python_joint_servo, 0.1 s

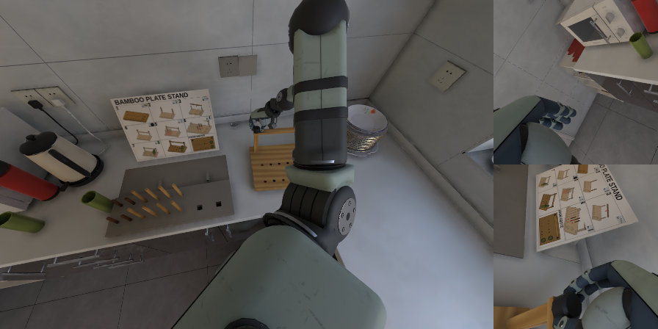R joints 143 29 -50 108 -45 -4 -48, 417 -474 987, 0 0 -100, 99 15 0, 21, tips 12 22 104, 20 56 105, 5 56 105, -8 34 50. L joints 157 -8 -58 120 -31 -10 6, 410 455 1155, 1 0 -100, -82 -58 -1, 81, tips 13 10 103, 18 -89 104, 3 -89 105, -11 -90 102. Torso joints 780. Base. Head -48 56. Camera 100 -54 1501, 37 -41 -83, -74 -67 0
right.servo_j([2.490, 0.503, -0.877, 1.884, -0.781, -0.071, -0.845])
right.gripper.move(0.021)
right.move_thumb(0.012, 0.022, 0.104)
right.move_index(0.020, 0.056, 0.105)
right.move_middle(0.005, 0.056, 0.105)
right.move_ring(-0.008, 0.034, 0.050)
left.servo_j([2.743, -0.142, -1.009, 2.103, -0.539, -0.181, 0.106])
left.gripper.move(0.081)
left.move_thumb(0.013, 0.010, 0.103)
left.move_index(0.018, -0.089, 0.104)
left.move_middle(0.003, -0.089, 0.105)
left.move_ring(-0.011, -0.090, 0.102)
torso.move(0.780)
base.move(0.000, 0.000, 0.000)
head.move(-0.837, 0.986)

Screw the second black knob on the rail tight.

right.servo_j([2.498, 0.354, -0.807, 2.048, -0.519, 0.193, -0.405])
right.gripper.move(0.007)
right.move_thumb(0.015, 0.037, 0.100)
right.move_index(0.019, 0.048, 0.103)
right.move_middle(0.005, 0.050, 0.103)
right.move_ring(-0.008, 0.035, 0.048)
left.servo_j([2.741, -0.142, -1.008, 2.101, -0.539, -0.181, 0.107])
head.move(-0.835, 0.986)
